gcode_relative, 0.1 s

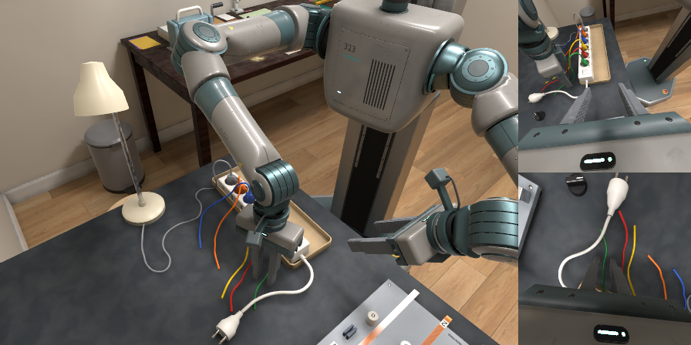R 621 96 15, 10 2 -99, 21 -98 0, 24. L 482 243 151, -13 -66 -74, -98 20 0, 66. Camera 954 383 708, -55 -51 -66, -68 73 0

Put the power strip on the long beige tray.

T1 G91 G1 X0.0 Y0.0 Z0.0 A0.0 B0.0 C0.0 S0.4
